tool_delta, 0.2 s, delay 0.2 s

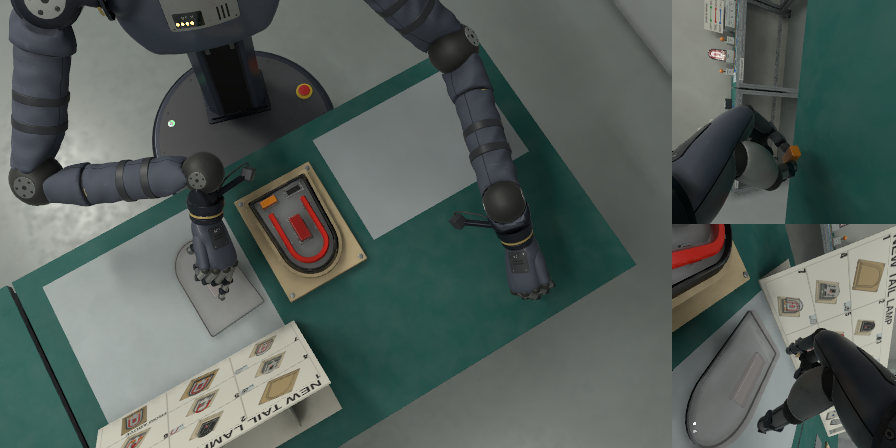R -243 1349 271, -44 84 -31, 58 0 -82, 64, tips 15 -7 124, 15 101 125, 7 44 74, -10 40 66, -22 39 59. L 384 1376 254, 57 82 -5, 8 1 100, 3, tips 15 -33 124, 16 -59 125, 6 -44 70, -10 -40 62, -21 -39 56. Base. Camera 1426, 0 97 26, 100 0 0

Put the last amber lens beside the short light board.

R500500500500500500499t500499500i500500500m500500500r500500501l500500500 L513515444519500524497t501489497i502512496m500500497r500500497l500500497 B500500500
